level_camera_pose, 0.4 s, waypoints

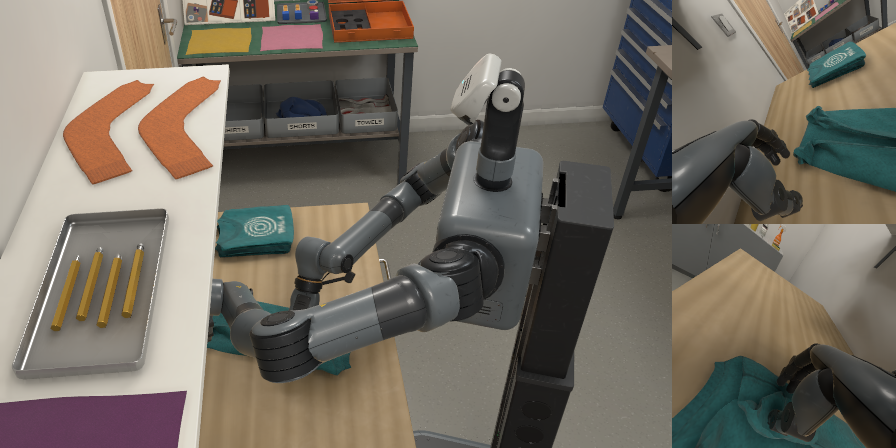R -86 1233 1050, 1 100 0, -35 0 -94, 34, tips 17 22 123, 26 72 125, 6 72 124, -15 72 121. L -319 1133 1018, 1 100 0, 56 0 -83, 47, tips 17 -15 123, 26 -78 125, 6 -79 125, -15 -79 121. Base. Camera 1273, -1 64 77, 100 2 0
R479808512501600500465500406034t500500500i500500500m500500500r500500500 L420783505501600500556500417047t500500500i500500500m500500500r500500500 B500500500

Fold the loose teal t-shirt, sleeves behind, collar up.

R479808512500600499463499407023t500505501i500492500m500493501r500492500 L420783505501600499556499417047m500501500
